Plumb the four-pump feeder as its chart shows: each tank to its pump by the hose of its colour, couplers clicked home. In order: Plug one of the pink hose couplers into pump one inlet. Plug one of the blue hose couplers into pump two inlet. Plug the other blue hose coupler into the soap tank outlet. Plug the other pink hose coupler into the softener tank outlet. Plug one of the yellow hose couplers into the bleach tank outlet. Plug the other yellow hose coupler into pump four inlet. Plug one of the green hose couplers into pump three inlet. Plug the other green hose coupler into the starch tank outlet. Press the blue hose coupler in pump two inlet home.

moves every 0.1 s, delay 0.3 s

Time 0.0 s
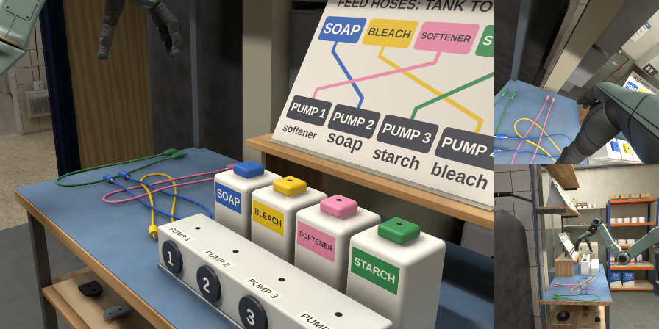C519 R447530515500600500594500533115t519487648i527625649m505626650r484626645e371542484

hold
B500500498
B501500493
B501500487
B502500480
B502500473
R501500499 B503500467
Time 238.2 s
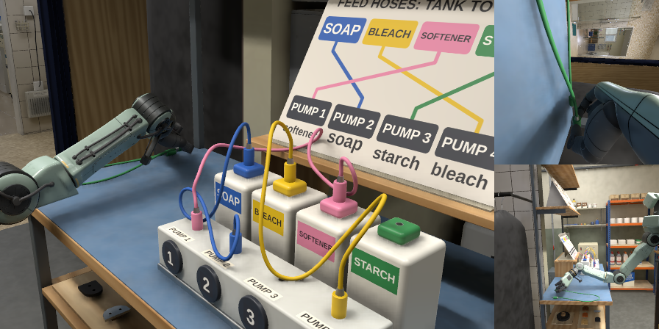C519 R460602582559559556434495575004t521539629i525570631m508554576r486551567e390589470

R500467472502506505500
R501467463503508506500t503511494i501490494
R501468457503510507500t503514493i501488493
R502472452503511508500t503516492i502486492
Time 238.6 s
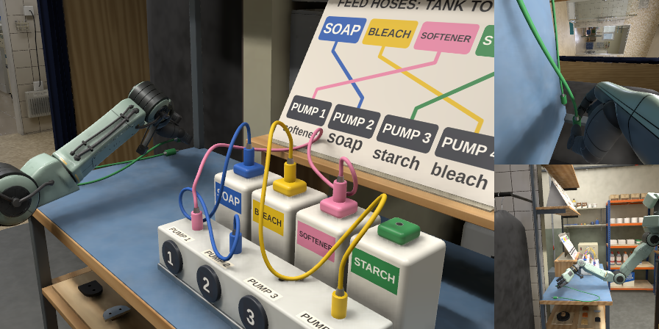C519 R460593576559560555437492577004t521538629i525570631m508554575r486551567e391590469

R503475451504511509500t503519491i503484491
R503477450504511509500t504521489i504482489
R503479449504511509500t504522488i503480487
R503481448505511510500
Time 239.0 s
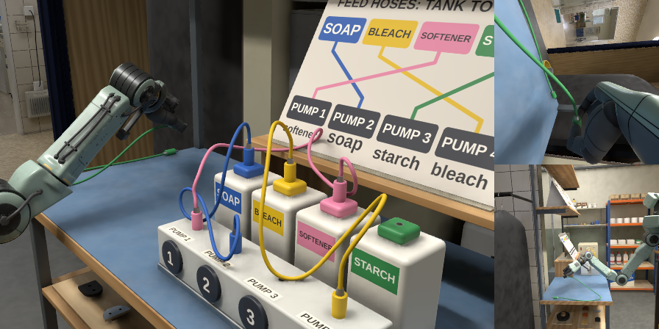C519 R460579557560563549450481585004t522538629i524570631m508554575r486551567e390594461

R503482447505511510500
R504483447505511510500
R504484447505512511500
R504485446505512511500
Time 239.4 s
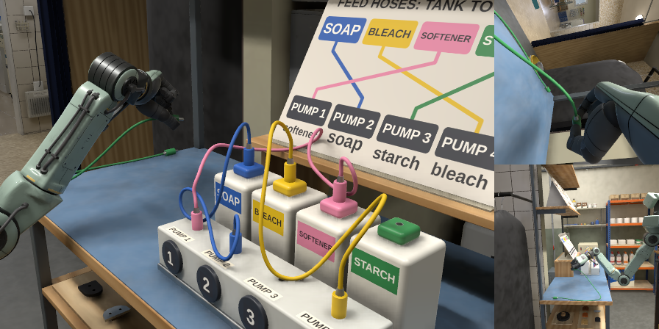C519 R461570534558568545468468589004t522538629i524570631m508554575r486551567e389598452

R505487446506512511500
R506488446506512512500
R506488445506512512500
R507489445507513512500
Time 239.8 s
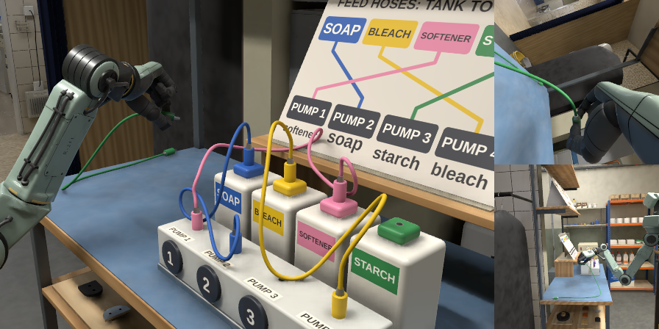C519 R462563510555573541490457590004t523538629i524570631m508554575r486551567e390600442

R507491445507513513500
R507492444507513514500
R508492444507514514500
R509493444507515514500
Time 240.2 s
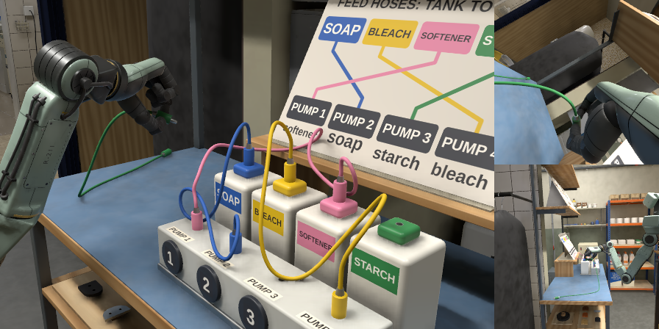C519 R464559489549577540512449585004t523538629i524570631m508554575r486551567e391601431

R509494444507515514500
R510495444508516514500
R511497444509517515500
R512498444509517515500
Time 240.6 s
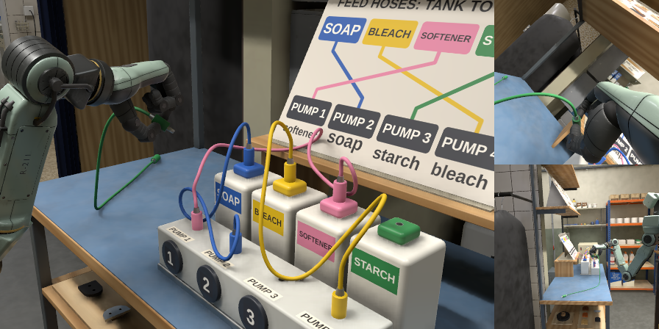C519 R467556461540582540543445571004t523538629i524570631m508554575r486551567e393600420

R513500444508518516500
R514502445508520516500
R515504447509521515500
R515505450509521514500
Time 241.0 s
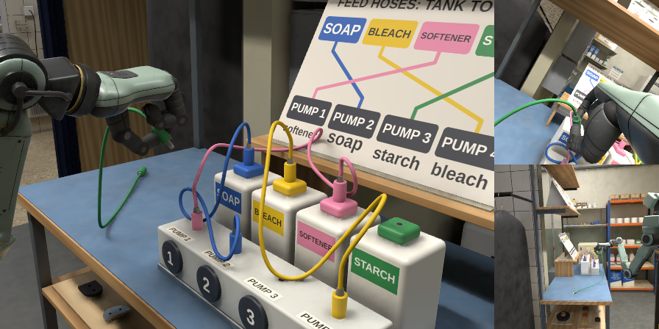C519 R471555440533584543567448552004t523538629i524570631m508554575r486551567e395598408

R516507452508522514500
R518509456507523513500
R519511460507524512500
R519513464507525511500
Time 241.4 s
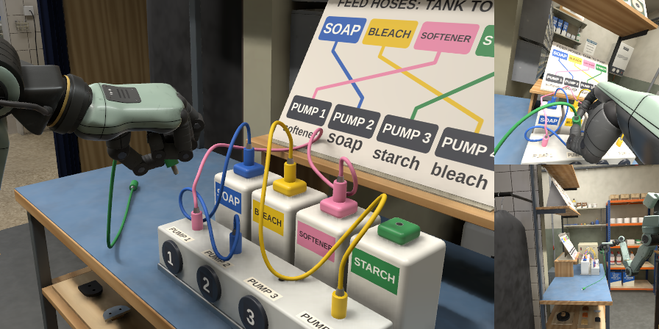C519 R477557414526585546591463517004t523538629i524570631m508554575r486551567e396595399

R520515468507525509500t502523487i504480488
R522518473506525508500
R523520479505526507500
R525523486505527505500
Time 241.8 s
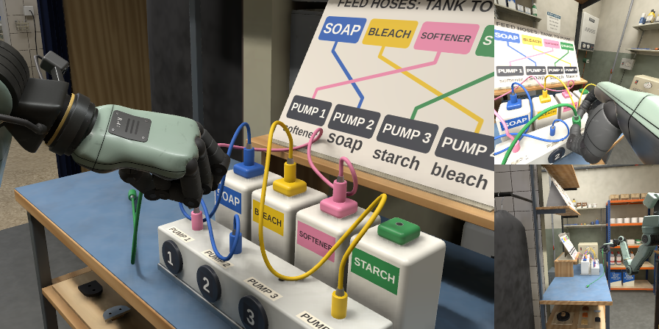C519 R485562397527584547596480480004t523538629i524570631m508554575r486551567e397593395

R527525492505527503500
R529527501504527501500
R530528510503525499500
R528525518502517499500
